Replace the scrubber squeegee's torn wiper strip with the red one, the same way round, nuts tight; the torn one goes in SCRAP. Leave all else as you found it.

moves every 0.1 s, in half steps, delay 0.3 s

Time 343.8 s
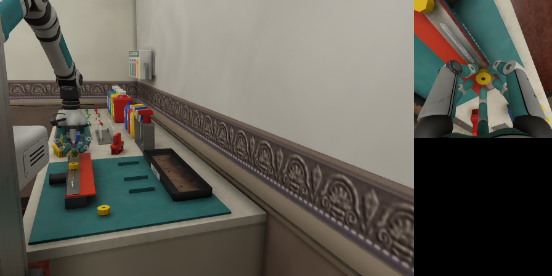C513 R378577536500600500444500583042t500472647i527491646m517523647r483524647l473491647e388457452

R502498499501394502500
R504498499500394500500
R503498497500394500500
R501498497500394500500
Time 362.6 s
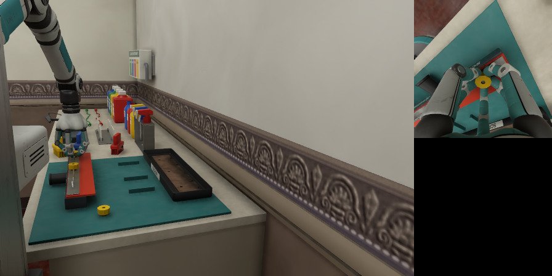C513 R378581536500600500593500536023t500481646i518491646m514514646r490517645l481496646e388459453

R504496499500558500500i470520475m474476474r515472478l535499476
R504496499500594500500
R504496499500610500500
R504496499500602500500i470522475m473477474r514471478l536497476
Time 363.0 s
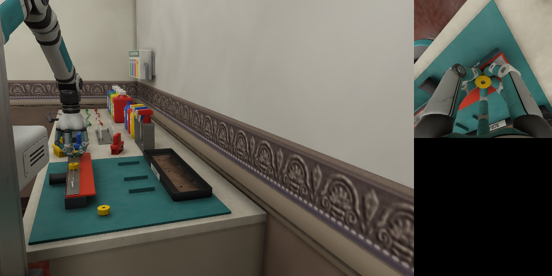C513 R378581536500600500598500519023t500481646i519491646m514514646r490517645l481496646e388459453

R504496499500564500500i471522474m470480474r511470478l537492475
R504496499500526500500m468481474r508469479l536489476
Rm467482474r507468479l536487476
hold
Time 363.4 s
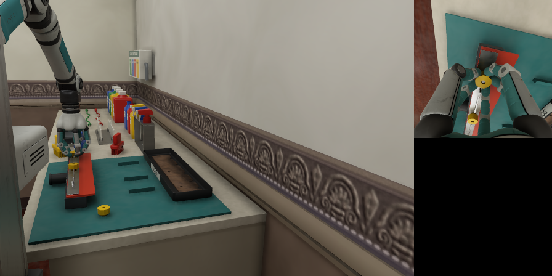C513 R378581536500600500591500459024t500480646i519491646m517511645r494519645l481500645e388459453

Rt500518490i478517483m476483481r505476486l530493482
Rt500505498i493506497m492495497r502493497l509499497
Rt500499500i500499500m500501500r500501500l499500500
R503496501m500501500
Rt500500499i500501499r499500499
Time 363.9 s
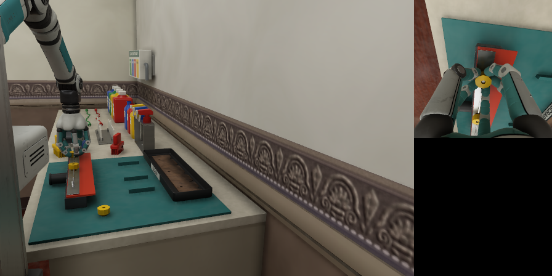C513 R378581536499600500590500456024t500480646i519491646m517511645r494518645l481500645e388459453

Rt500500499i501501499m500501499r499500499l500498499
Rt500498499i504500499m501503499r498502499l499497499
Rt500495499i507500500m502508500r494504500l495494499
Rt500494499m500509501r492503501l494493500
